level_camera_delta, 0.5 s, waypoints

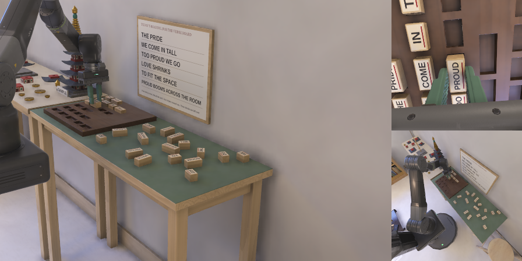R -384 539 1825, 5 100 -7, -77 0 -64, 23. Base. Camera 1324, 1 34 94, 100 -3 0

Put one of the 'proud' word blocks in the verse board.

R500512500500500500487 B500500500
